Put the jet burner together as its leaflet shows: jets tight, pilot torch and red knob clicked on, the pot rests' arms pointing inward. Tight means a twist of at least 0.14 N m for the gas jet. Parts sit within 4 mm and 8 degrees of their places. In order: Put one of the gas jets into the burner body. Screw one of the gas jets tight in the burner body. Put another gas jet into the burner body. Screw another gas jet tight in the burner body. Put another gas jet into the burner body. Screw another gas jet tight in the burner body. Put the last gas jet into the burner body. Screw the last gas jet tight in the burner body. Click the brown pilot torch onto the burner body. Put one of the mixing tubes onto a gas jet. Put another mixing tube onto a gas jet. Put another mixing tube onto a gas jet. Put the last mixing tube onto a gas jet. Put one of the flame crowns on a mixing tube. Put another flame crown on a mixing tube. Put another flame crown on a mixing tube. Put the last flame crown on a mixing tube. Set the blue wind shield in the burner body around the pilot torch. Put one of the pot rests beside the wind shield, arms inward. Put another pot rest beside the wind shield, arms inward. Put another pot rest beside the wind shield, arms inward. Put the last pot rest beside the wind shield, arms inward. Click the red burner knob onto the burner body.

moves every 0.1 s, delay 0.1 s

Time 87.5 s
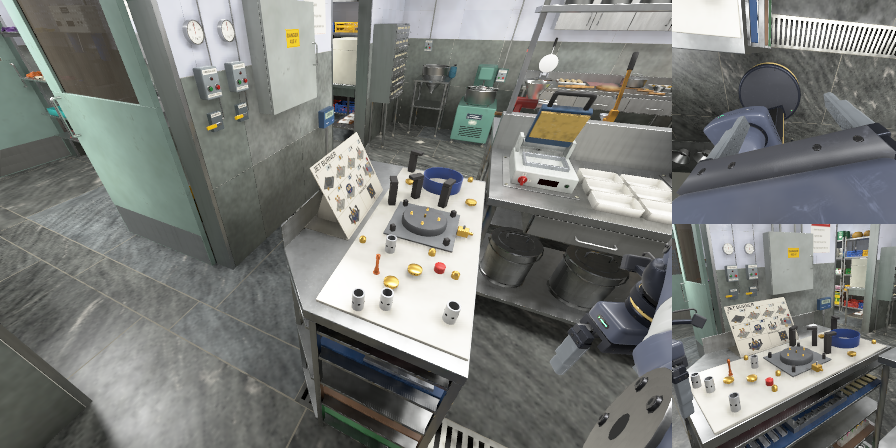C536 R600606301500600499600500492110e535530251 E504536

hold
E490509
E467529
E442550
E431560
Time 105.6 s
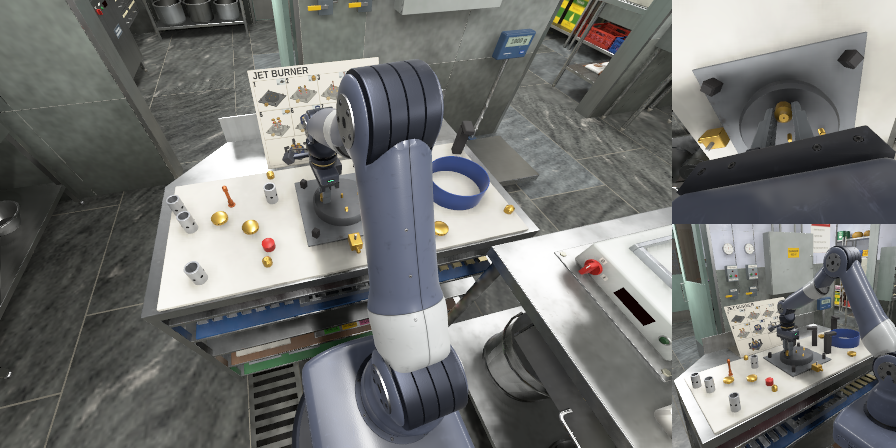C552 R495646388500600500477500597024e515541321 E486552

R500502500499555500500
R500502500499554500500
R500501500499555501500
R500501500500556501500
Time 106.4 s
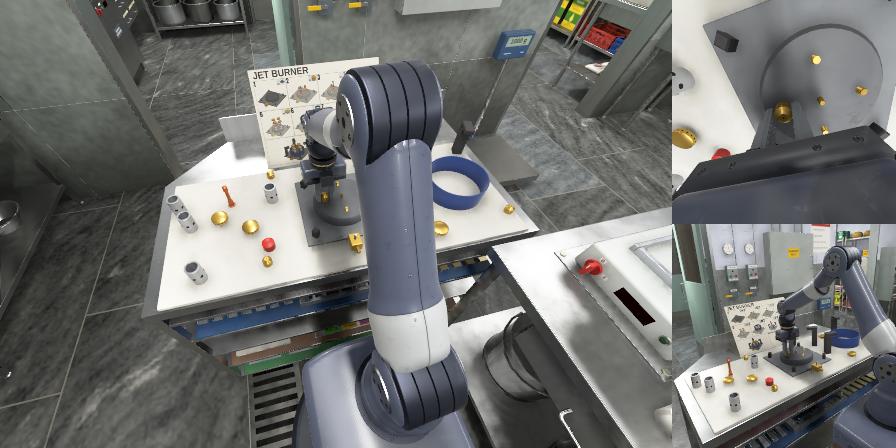C552 R495646388500600500599500515024e515541321 E486552

R501501501500556501500
R501501501500555501500
R502501501500555500500
R502500501500554500500
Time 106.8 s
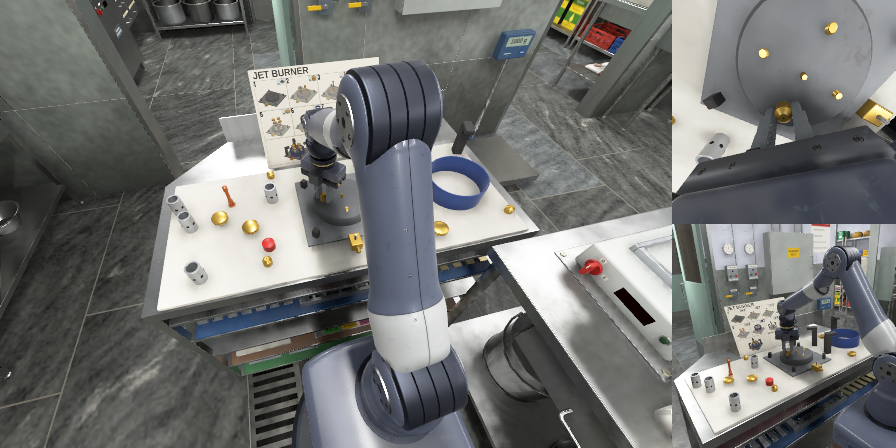C552 R495646388500600500578500438024e515541321 E486552

R502500501500555500500
R502500500500555500500
R502500500500555500500
R502500500500555500500
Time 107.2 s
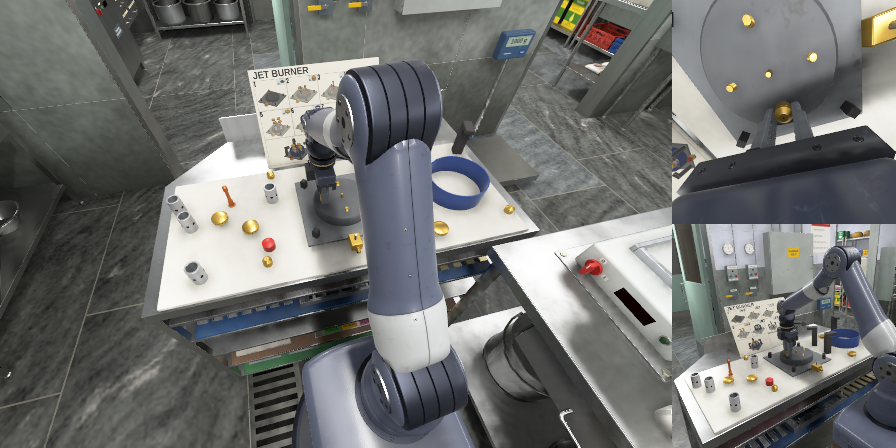C552 R495646388500600500508500400024e515541321 E486552

R502500500500555500500
R502500500499554501500
R502500499499551501510
R502500499500532500509
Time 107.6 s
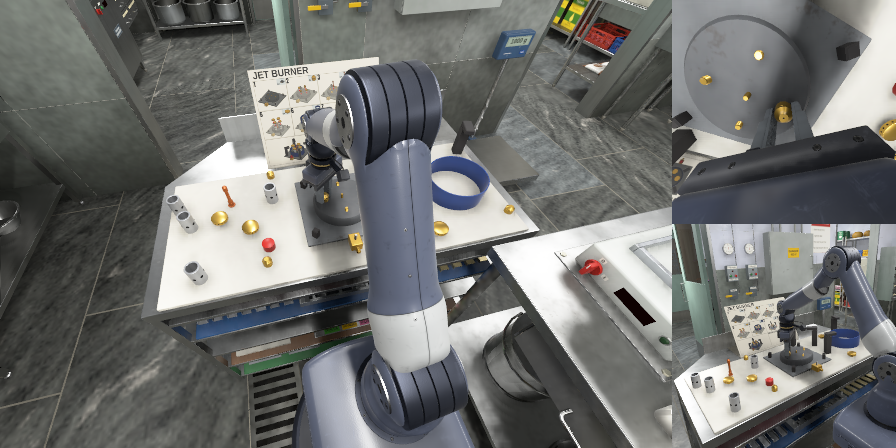C552 R495646389500600500432500426024e515541321 E486552

R502500499500513500500
hold
R501499499500496500500
R500499499500476500500
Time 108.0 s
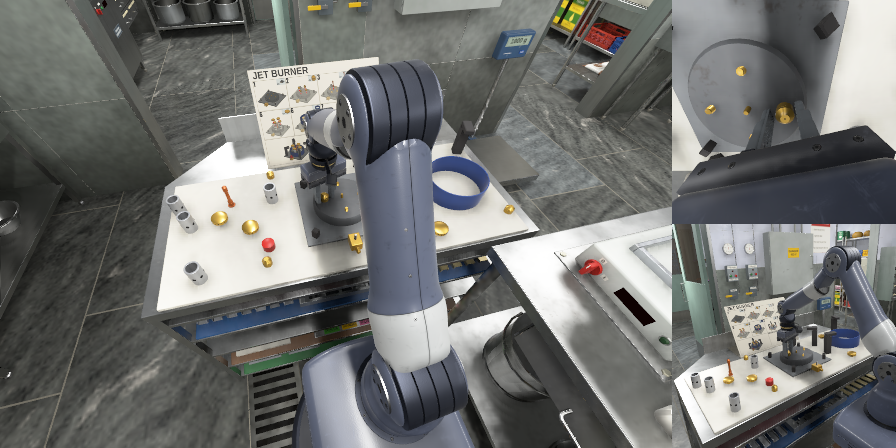C552 R495647388500600500414500449033e515541321 E486552

R500499499500456500500
R501500500500447500500
R501500500500447500500
R501499499501446500500
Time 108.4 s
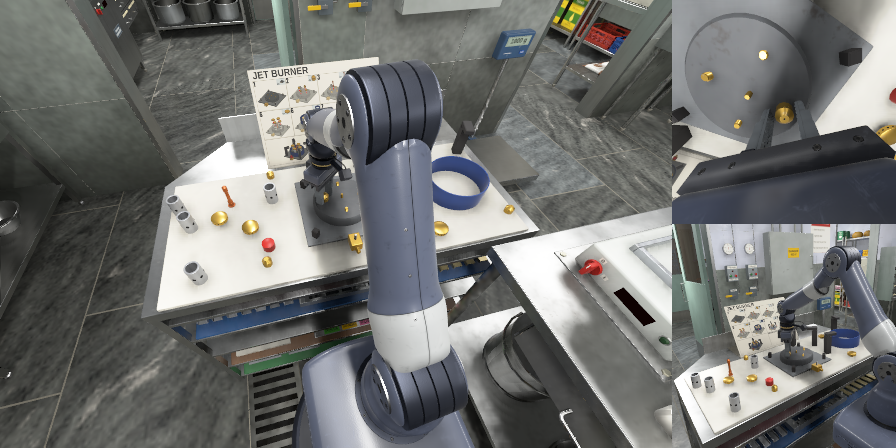C552 R495646388500600500454500411033e515541321 E486552

R500499499501445500500
R500499499500445500500
R501500500500445500500
R501500500500446500500
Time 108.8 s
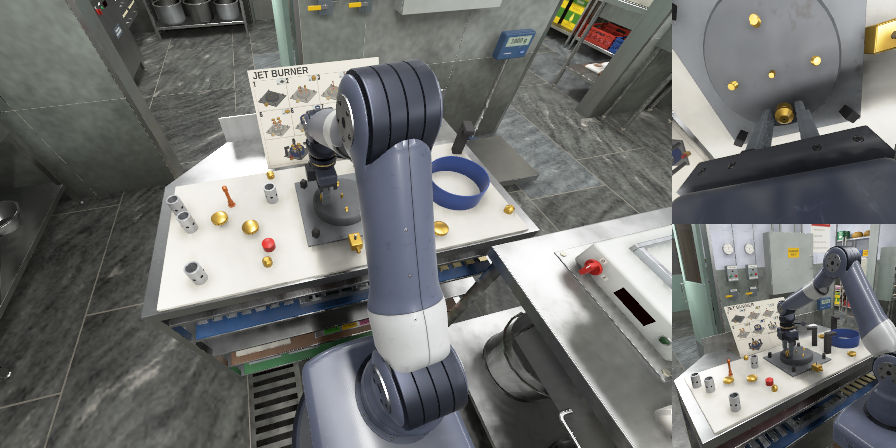C552 R495646388500600500534500406033e515541321 E486552

R501499499500446500500
R500499499501446500500
R501499499501445500500
R501499499500446500500
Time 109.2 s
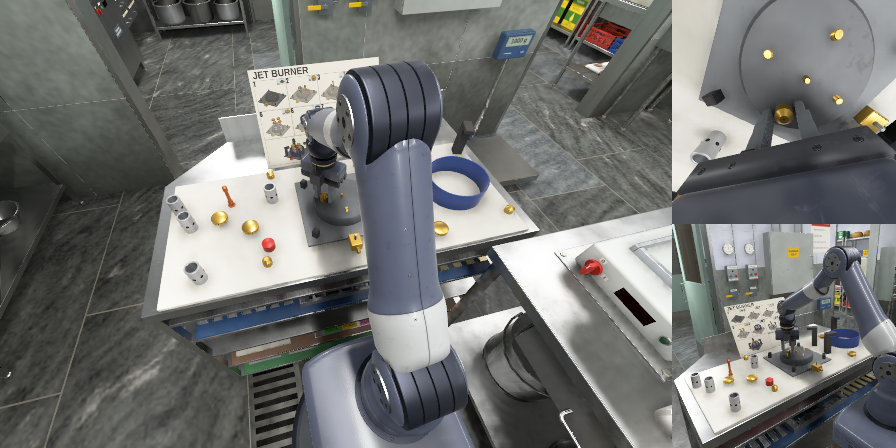C552 R495646388500600500592500461033e515541321 E486552

R501499499500445500500
R500500499500445500500
R500500499501445500500
R501500500501446500500
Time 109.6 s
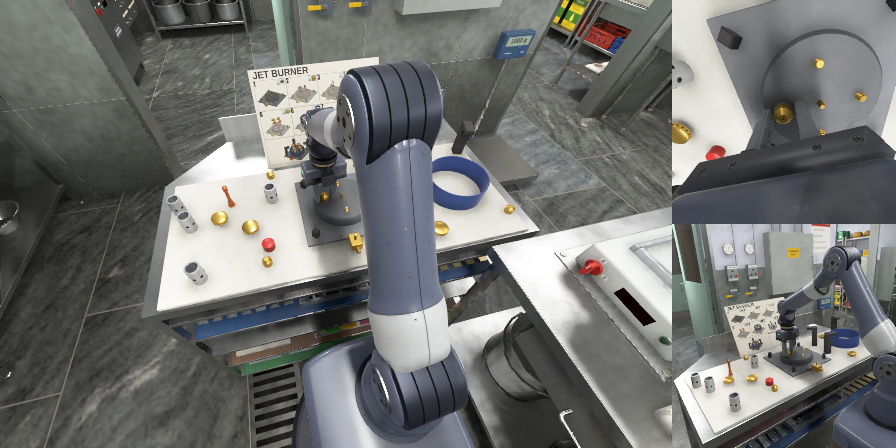C552 R495646388500600500591500541033e515541321 E486552

R501499500500445500500
R501499499500445500500
R501499499501446500500
R501499499501446500500
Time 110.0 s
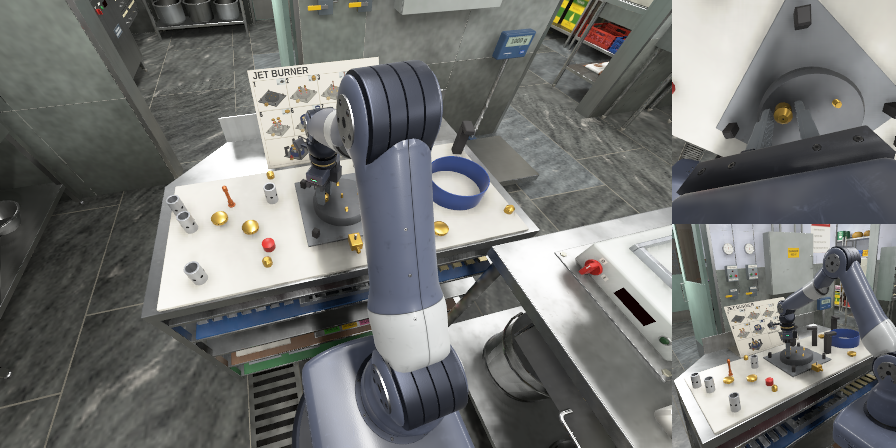C552 R495647388500600499531501595033e515541321 E486552

R500500499501445500500
R500500500501446500500
R501499500500446500500
R501499499500445499500
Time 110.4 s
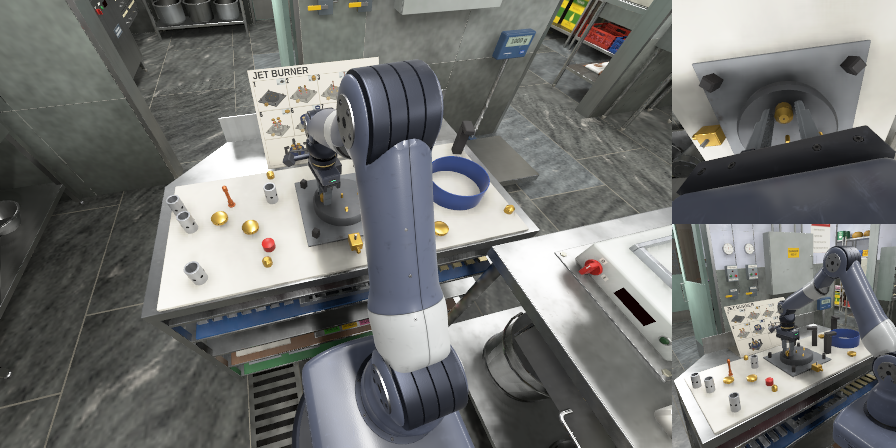C552 R495647388500600500452500587033e515541321 E486552

R501499499501446500500
R500499499501446500500
R501499500501450500500
R501500499500468500500
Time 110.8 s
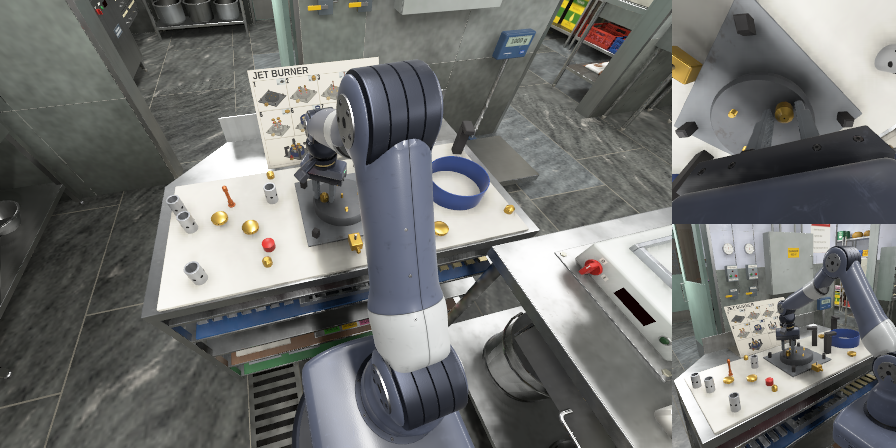C552 R495646388500600500403500523033e515541321 E486552

R501500499
hold
R500499500500500500467
hold
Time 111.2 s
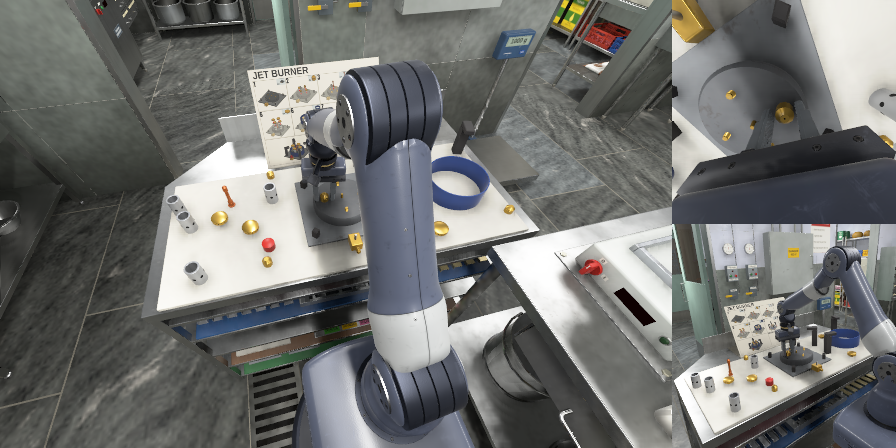C552 R495647388500600500400500495033e515541321 E486552

hold
hold
hold
hold
R501499499500523500500
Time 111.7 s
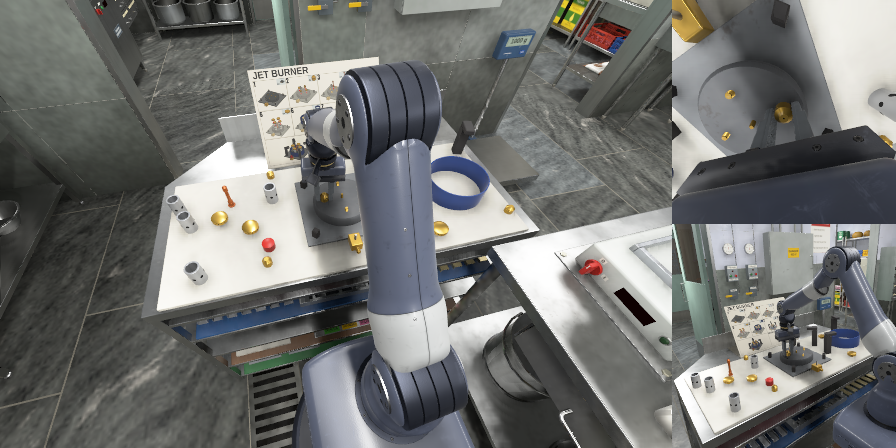C552 R495646388500600500400500495024e515541321 E486552

R501499499500546500500
R501499499500553500500
R501499499500555500500
R501499499500555500500
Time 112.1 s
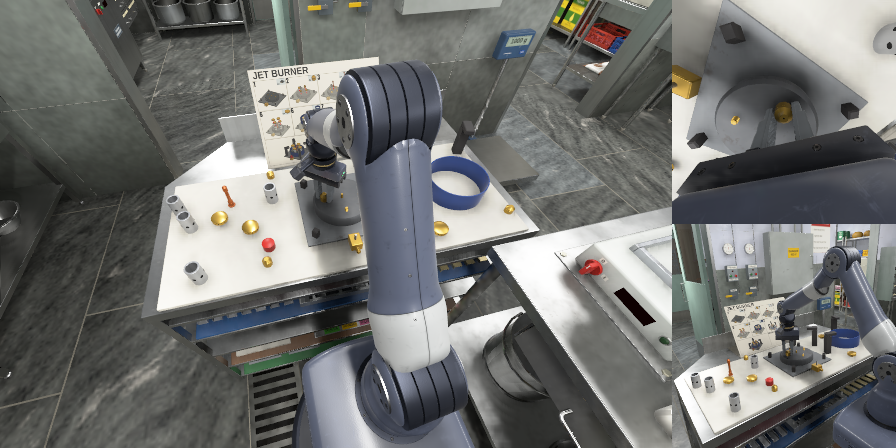C552 R495647388500600500417500556024e515541321 E486552

R501499499500555501500
R501499499500554501500
R501499499499555500500
R501499500499555500500
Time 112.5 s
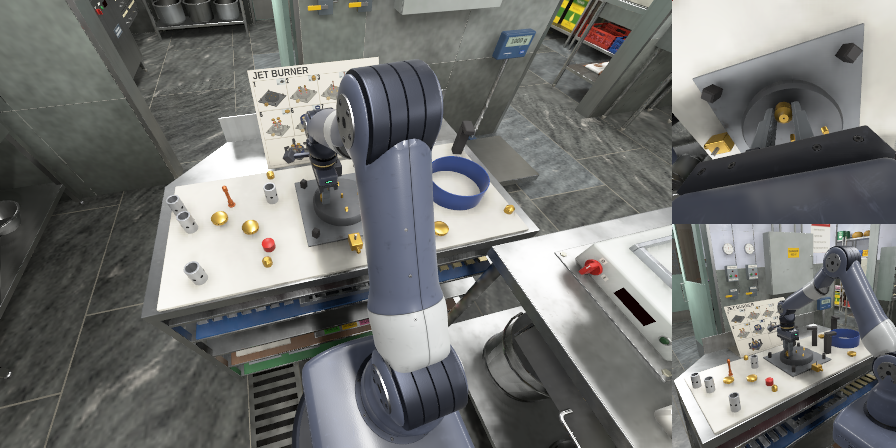C552 R495647388500600500486500599024e515541321 E486552

R500499500500554500500
R500499500500554500500
R500499500500555501500
R501499500500555501500
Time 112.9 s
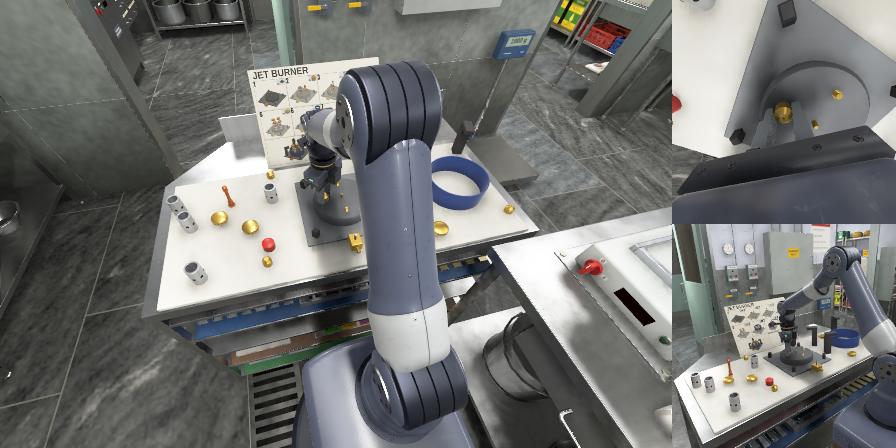C552 R495647388500600500563500577024e515541321 E486552

R501499500500554501500
R501499500499554501500
R501499501499555501500
R501499501500555500500
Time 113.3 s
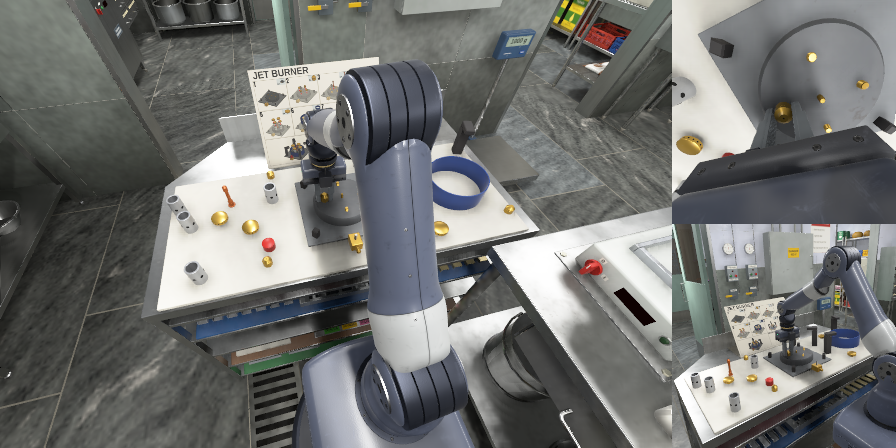C552 R495647388500600500600500506024e515541321 E486552

R501499501500555500500
R501499501500555500500
R502499501500555500500
R502499501500555500500
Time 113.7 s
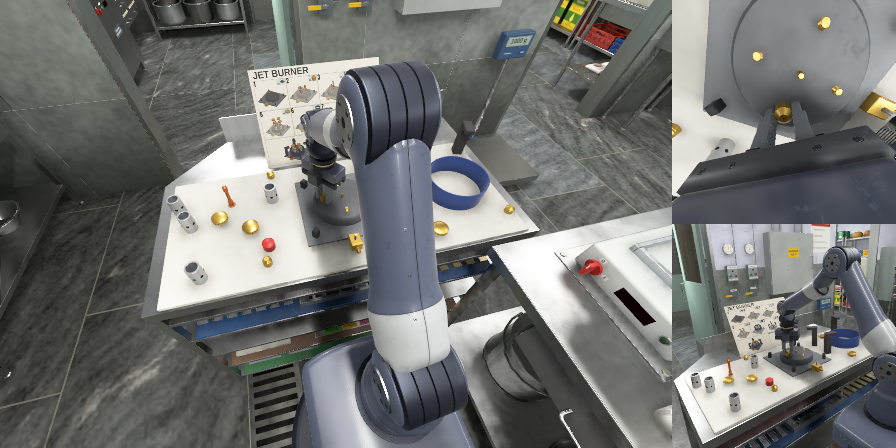C552 R495647388500600500572500431024e515541321 E486552

R502499500500555500500
R502499500500555500500
R502499500500555500500
R502499500500554500500
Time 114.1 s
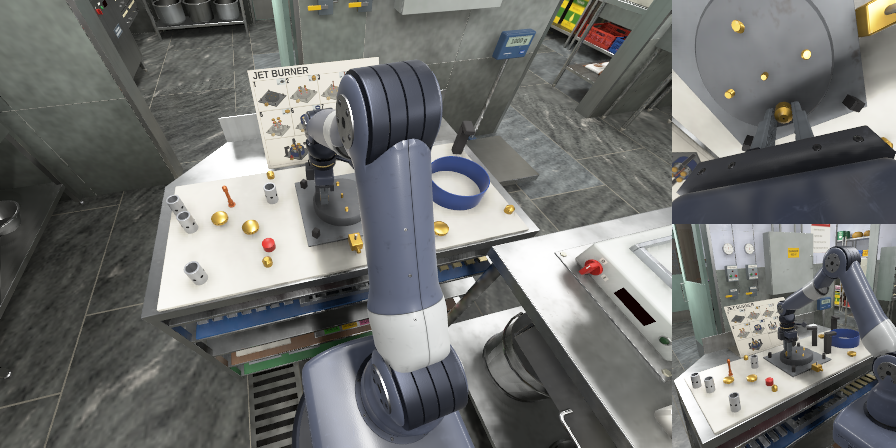C552 R495647388500600500497500400024e515541321 E486552

R502499500500555500500
R502499500499555500500
R502499499499551500510
R502499499500531500509
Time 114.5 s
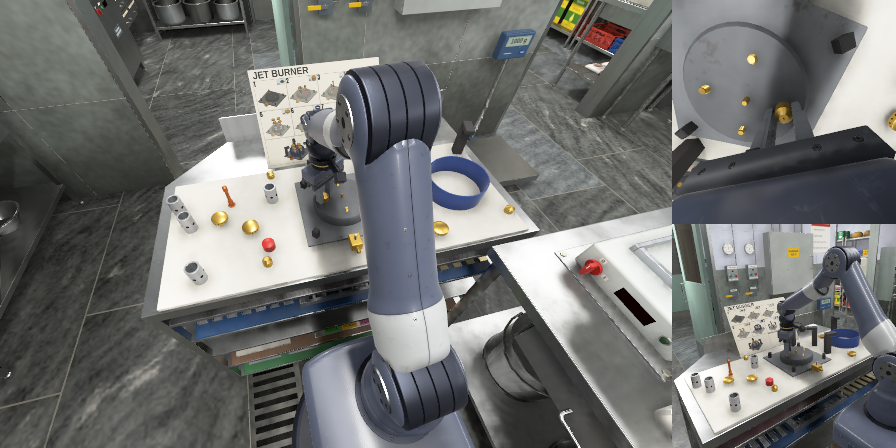C552 R495647388500600500425500434024e515541321 E486552

R502499499500511500500
hold
R500500499500496500500
R500500499500477500500
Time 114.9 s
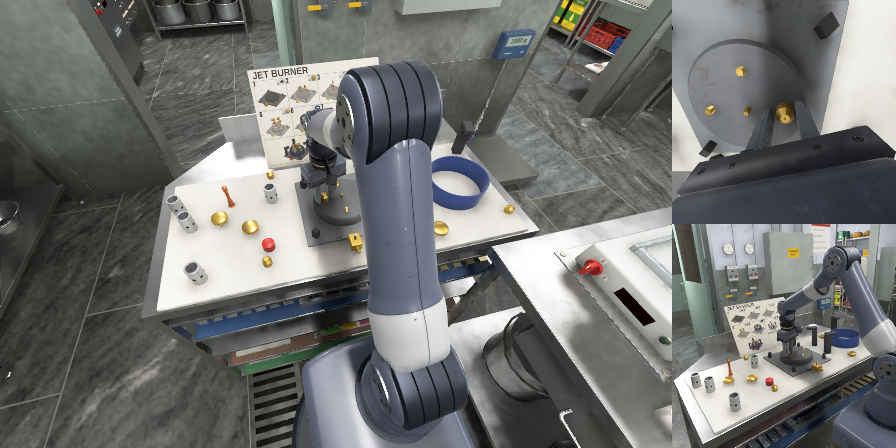C552 R495647388500600500414500449033e515541321 E486552

R501500499500456500500
R501499500500447500500
R501499500500446500500
R500499499501446500500
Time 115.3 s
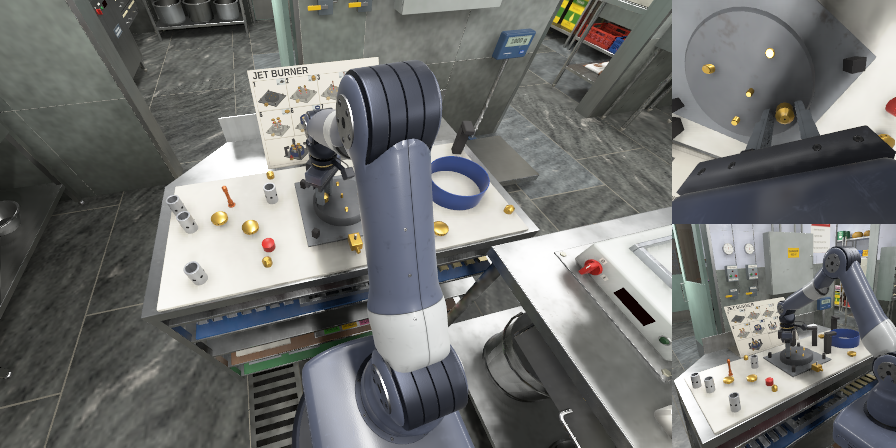C552 R495647388500600500463500407033e515541321 E486552

R500499499501446500500
R501499499500446500500
R501500500500445500500
R501500500500446500500
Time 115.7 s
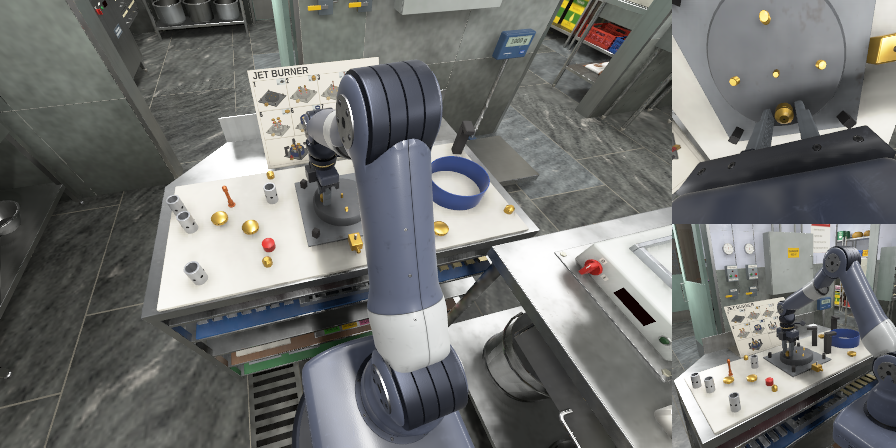C552 R495647388500600500543500410033e515541321 E486552

R501499499500447500500
R501499499500446500500
R500499499501445500500
R500500499501445500500
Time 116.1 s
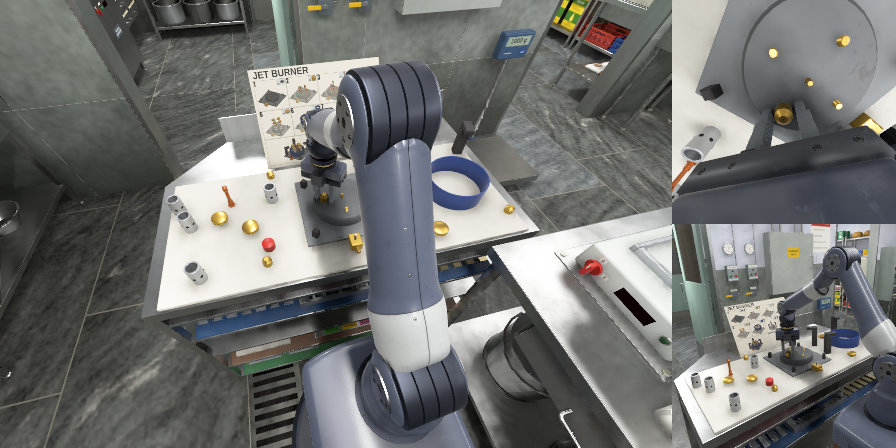C552 R495647388500600500595500470033e515541321 E486552

R501499499500445500500
R501499499500445500500
R501499500500446500500
R501500500501445500500
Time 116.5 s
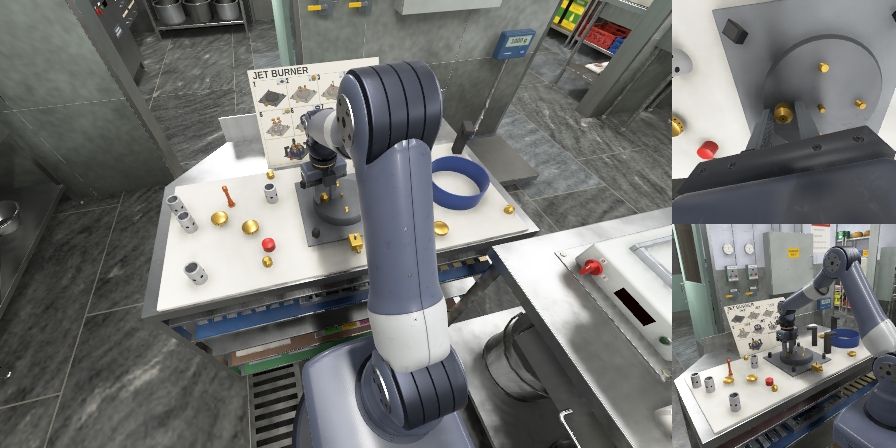C552 R495647388500600500587500550033e515541321 E486552

R501500499501445500500
R500499499500445500500
R500499499500446500500
R501500499501445500500
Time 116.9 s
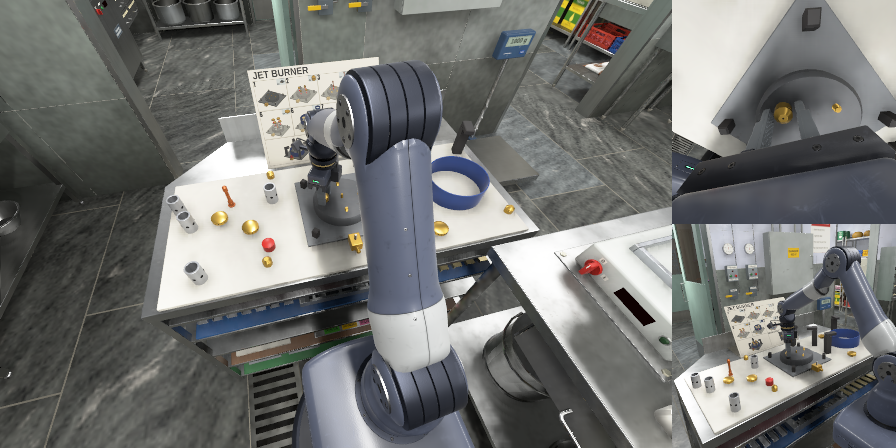C552 R495647388500600499522501598033e515541321 E486552

R501499499501445500500
R501499500501446500500
R500499500501445500500
R500499499500446500500
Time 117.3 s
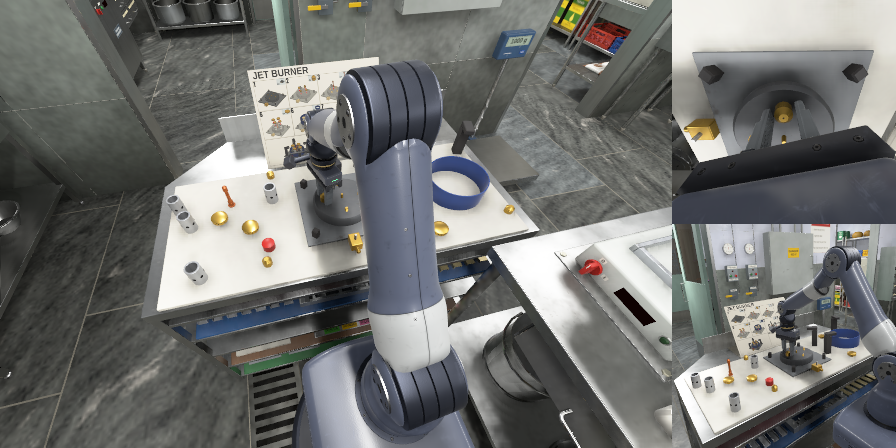C552 R495647388500600500442500582033e515541321 E486552

R501499499500446500500
R501500499501447500500
R501500499501450500500
R500499499501468500500
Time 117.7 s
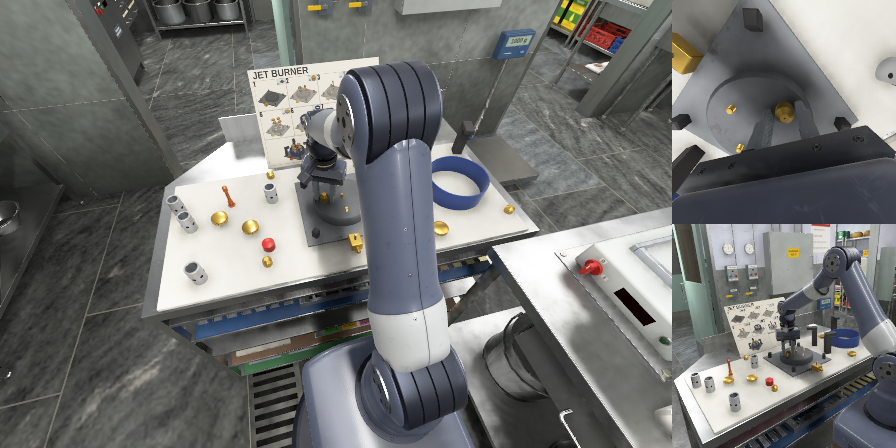C552 R495647388500600500401500514033e515541321 E486552

hold
hold
R501500500500500500467
hold
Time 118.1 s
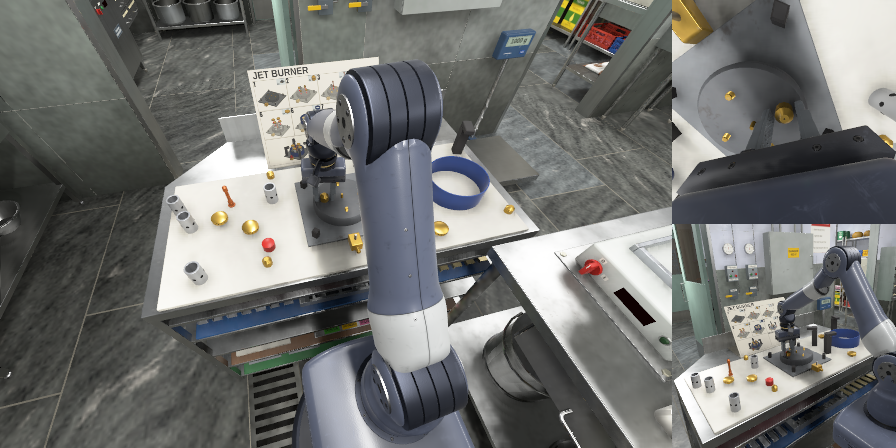C552 R495647388500600500400500495033e515541321 E486552

hold
hold
hold
hold
R501499499500523500500
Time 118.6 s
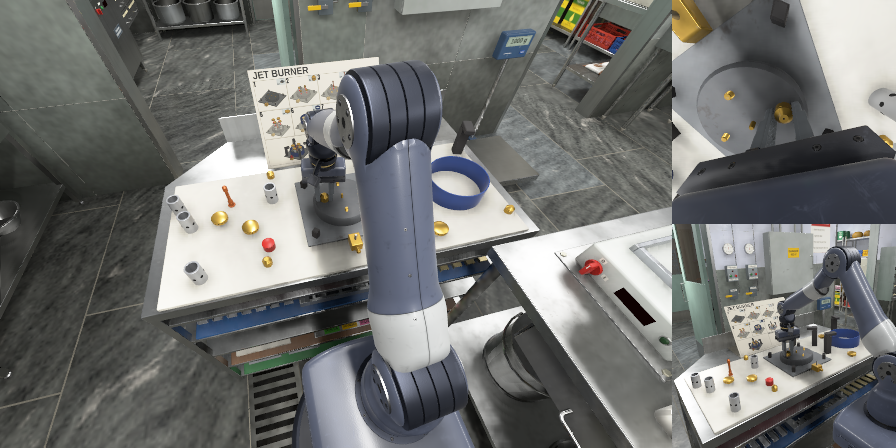C552 R495647388500600500400500495024e515541321 E486552

R501499499499546500500
R501499499499554500500
R501499499499555500500
R501499499500555500500
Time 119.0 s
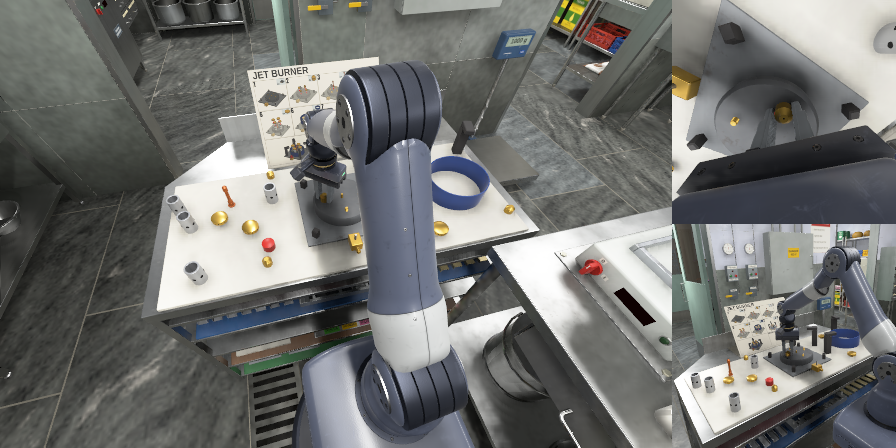C552 R495647388500600500418500557024e515541321 E486552

R501499499500554500500
R501499499499554500500
R501499499499555500500
R501499500500555500500
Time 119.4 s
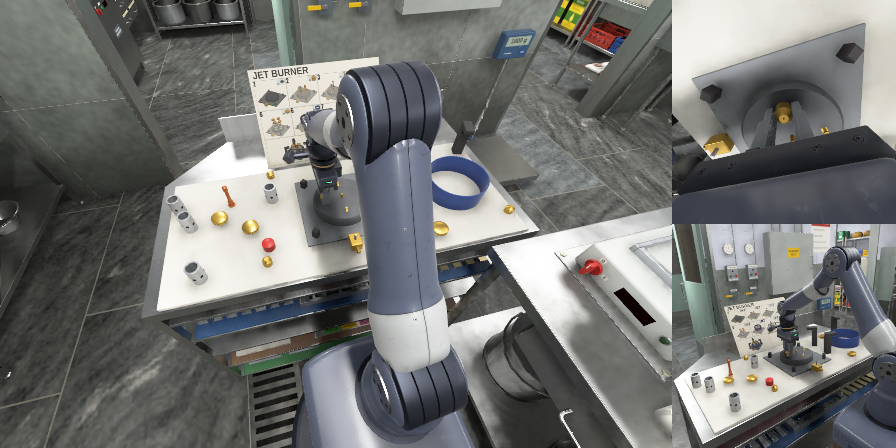C552 R495647388500600500486500599024e515541321 E486552

R501499500500555500500
R501499500500555501500
R501499500500554501500
R501499500499555501500
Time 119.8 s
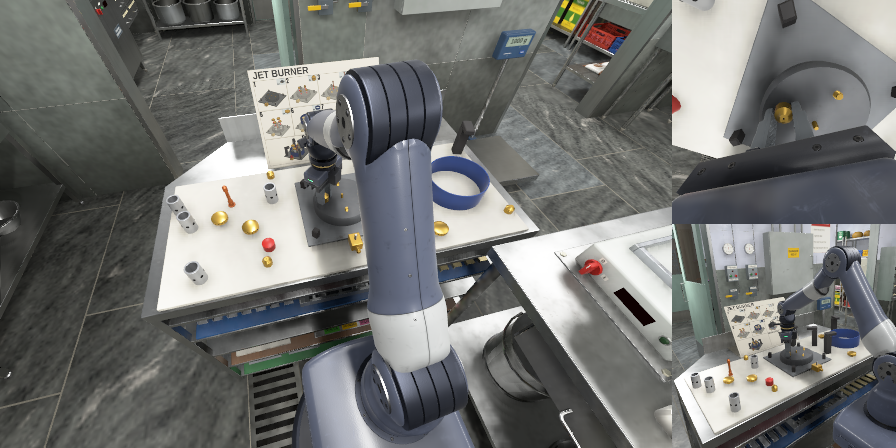C552 R495647388500600500563500578024e515541321 E486552

R501499500499555501500
R501499500499556500500
R501499501500554500500
R501499501500553501500
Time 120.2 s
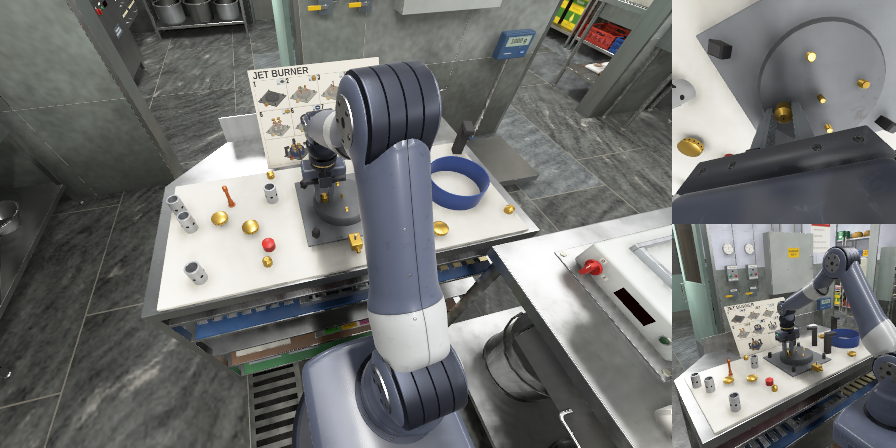C552 R495647388500600500600500505024e515541321 E486552

R501499501500554500500
R501499501500555500500
R502499501500555500500
R502499500500554500500
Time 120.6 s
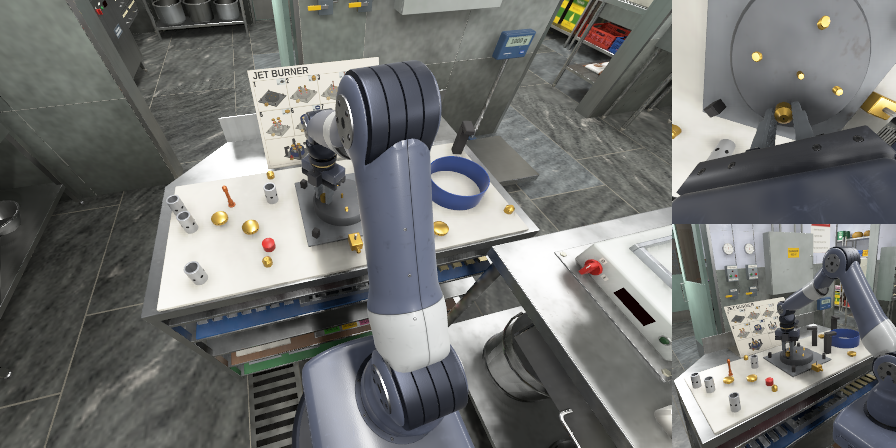C552 R495647388500600500572500430024e515542321 E486552

R502499500500555500500
R502499500500555500500
R502499500500555500500
R502499500500555500500
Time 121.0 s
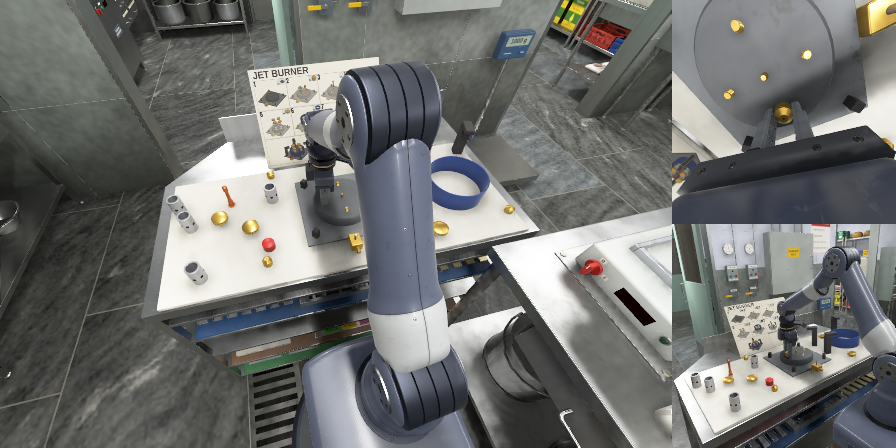C552 R495647388500600500497500400024e515541321 E486552

R502499500500554500500
R502499500499554500500
R502499499499551500510
R502499499500531500509
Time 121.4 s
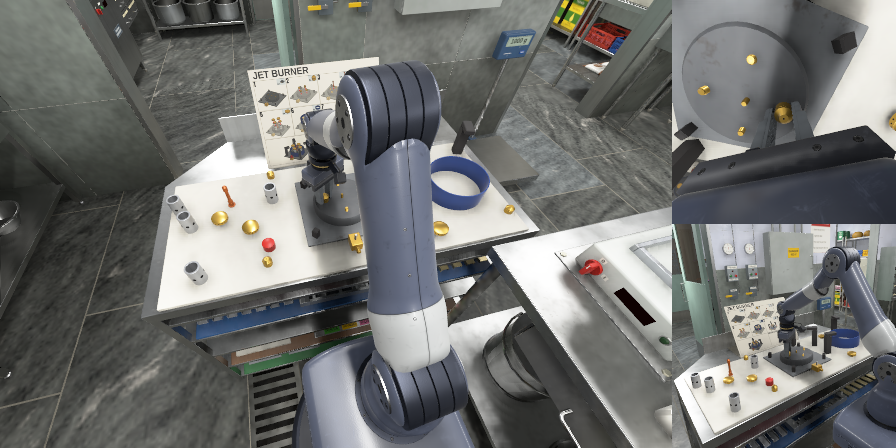C552 R495647388500600500425500434024e515542321 E486552

hold
hold
R500499500500496500500
R500499500500479500500
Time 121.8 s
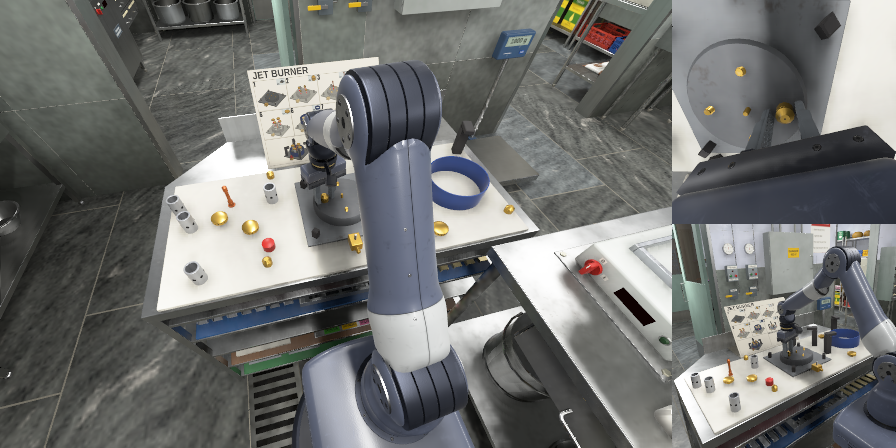C552 R495647388500600500414500448033e515541321 E486552

R501500499500460500500
R501500499500450500500
R501499499500449500500
R500499499500450500500
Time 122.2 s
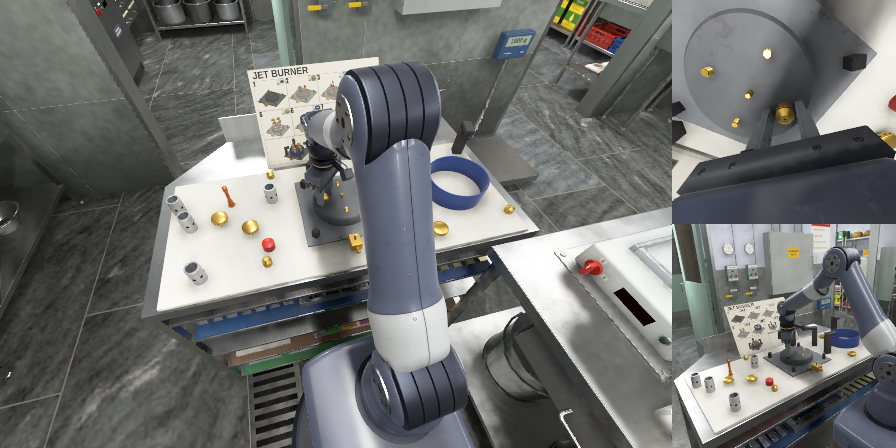C552 R495647388501600500459500409033e515542321 E486552

R500499499500449500500
R501499499501449501500
R501499500501449501500
R501500500500449500500
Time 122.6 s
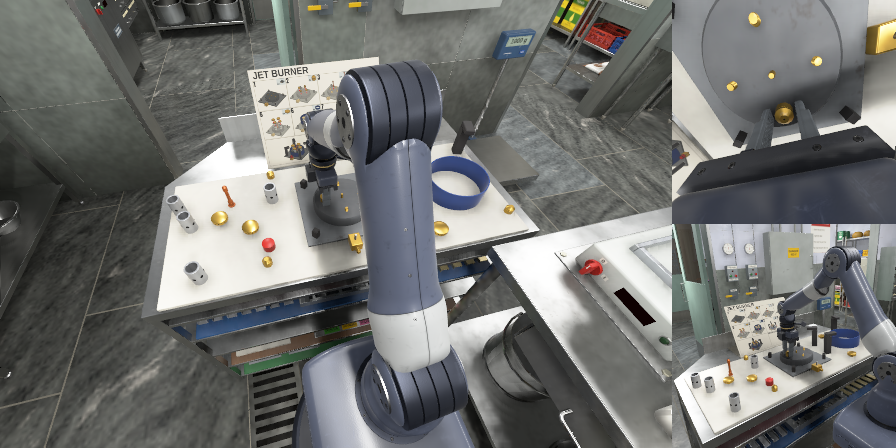C552 R495647388500600500534500406033e515541321 E486552

R500500499500450499500
R501499499501450500500
R501499499501449500500
R501500499500449500500
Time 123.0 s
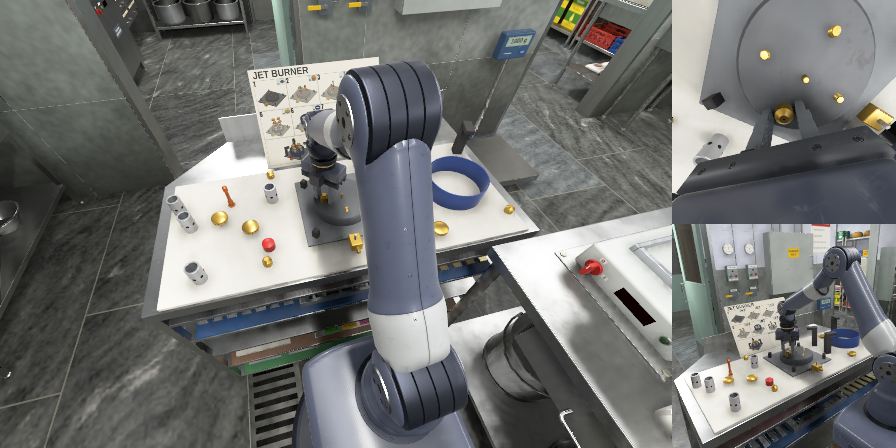C552 R495647388500600500590500457033e515541321 E486552

R500500499500449500500
R501499500500449500500
R501499500500452500500
R501499499500471500500
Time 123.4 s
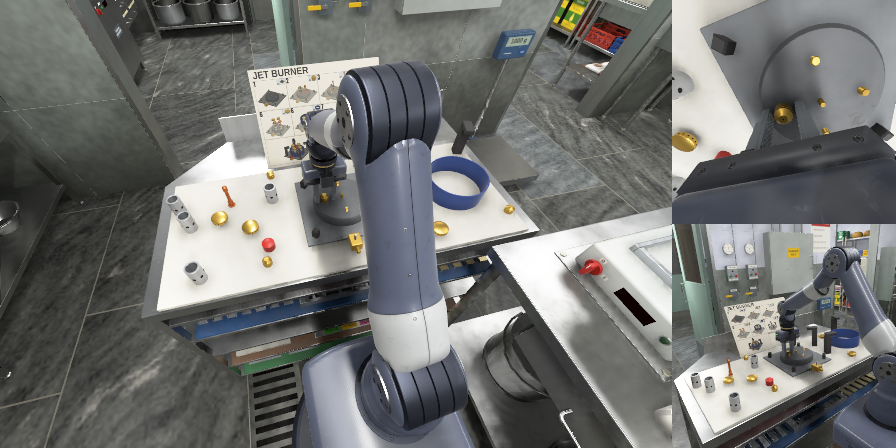C552 R495647388500600500595500531033e515541321 E486552

R500499499501490500500
hold
R501500499500500500467
hold
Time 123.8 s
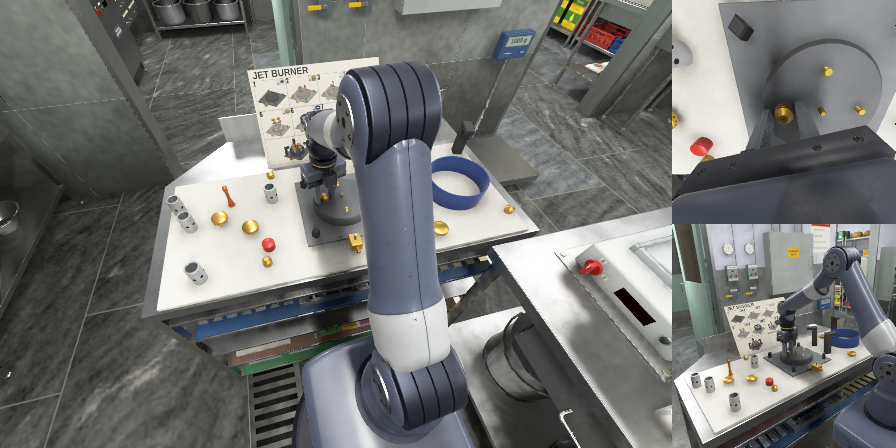C552 R495647388500600500588500547033e515541321 E486552

hold
R501499500
hold
hold
R501499500500523500500
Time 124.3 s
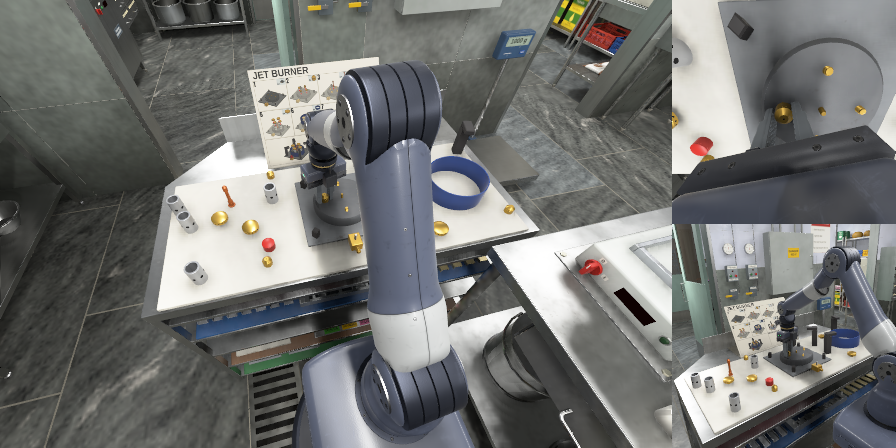C552 R495647388500600500588500547024e515541321 E486552

R501499500500545500500
R501499500500553500500
R501499500500553500500
R501499500499554500500
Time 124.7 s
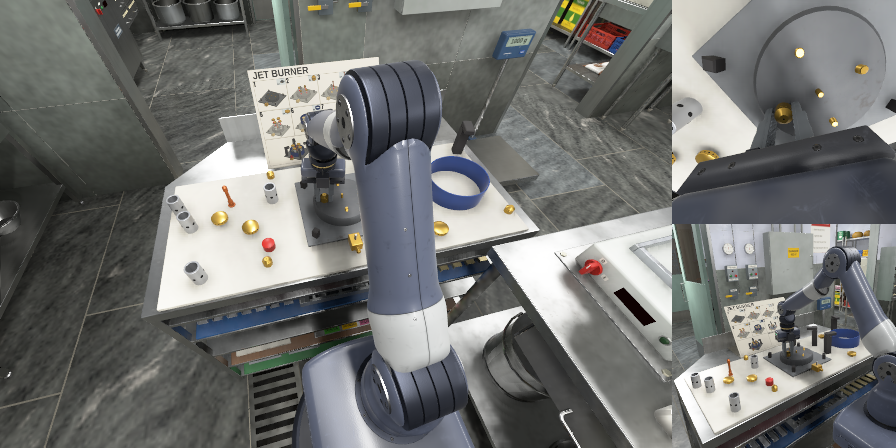C552 R495647388500600500599500486024e515541321 E486552

R501499500499551500500
R501499500500539500500
R501499500500526500500
R502499500500520500500
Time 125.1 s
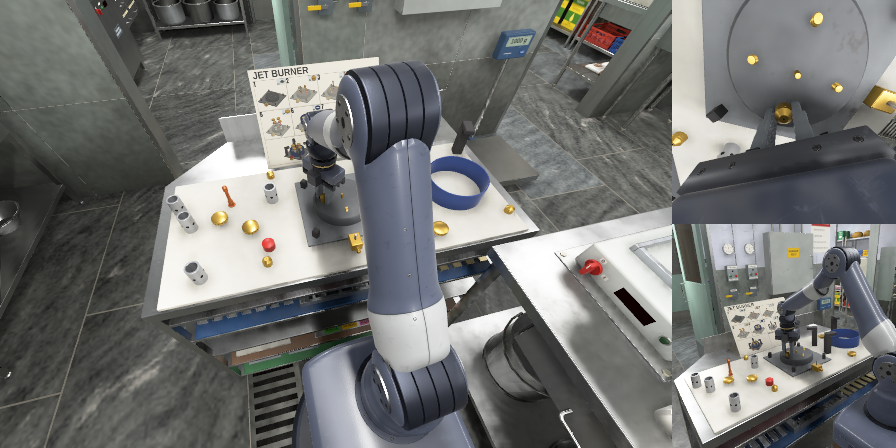C552 R495647388500600500570500429024e515542321 E486552

R502499500500518500500
R502499500500518500500
R501499500500518500500
R501499500500518500500
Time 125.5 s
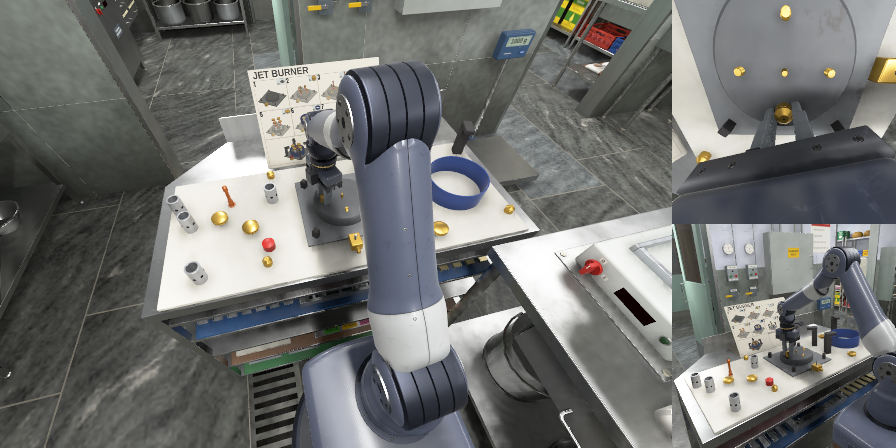C552 R495647388500600500548500412024e515542321 E486552

R501499500500518500500
R502499500500517500500
R502499500500518500500
R502499500500518500500
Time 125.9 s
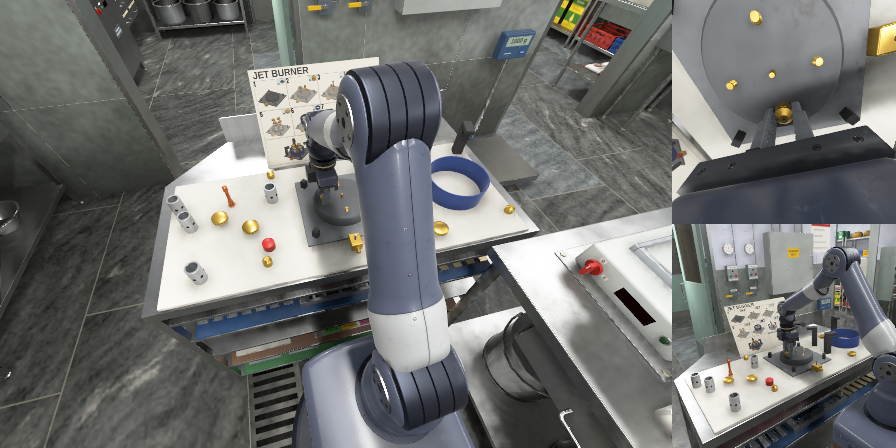C552 R495647388500600500523500403024e515542321 E486552

R502499500500518500500
R502499500500518500500
R501499500500518500500
R501499500500518500500
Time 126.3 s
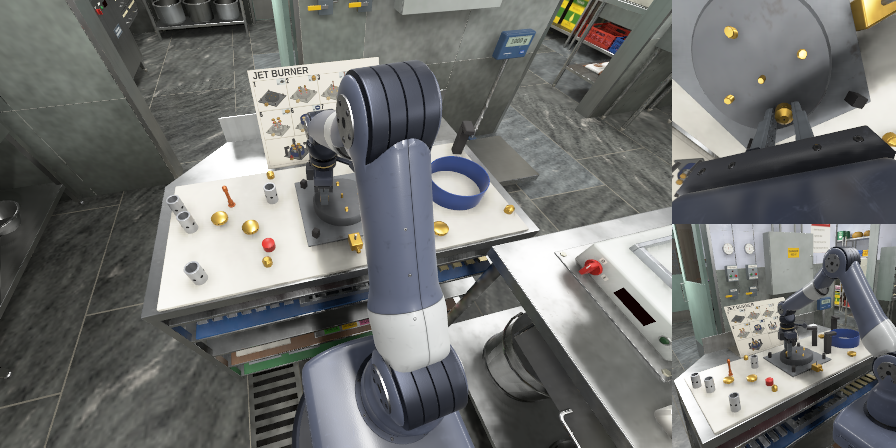C552 R495647388500600500497500400024e515542321 E486552

R500499500500517500500
R500499500500513500500
R500499500500509500500
R501499500500507500500
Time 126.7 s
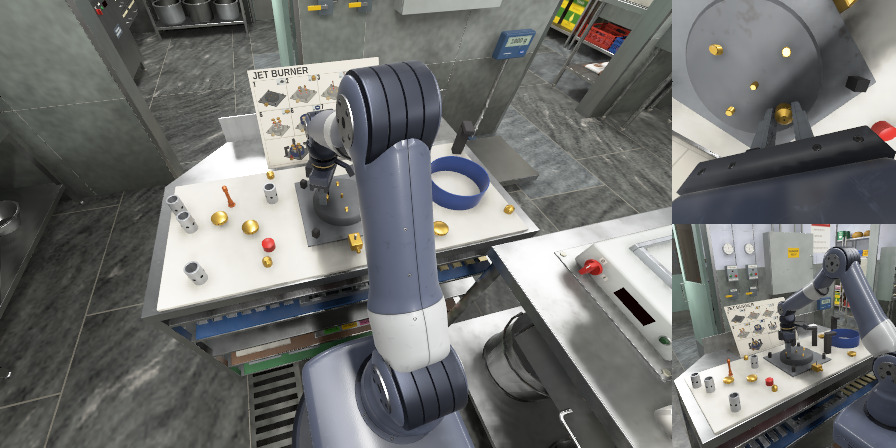C552 R495647388500600500475500403024e515542321 E486552

R501499500500506500500
R501499500501507500500
R501499499500500500500
hold
